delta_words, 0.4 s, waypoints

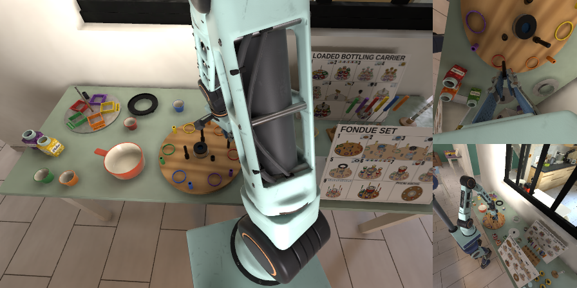R 47 598 446, 18 97 18, -70 0 71, 11. Base. Camera 751, 0 83 56, 100 0 0

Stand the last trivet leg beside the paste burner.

R left 58 down 12 near 26 ccw 1 close 11
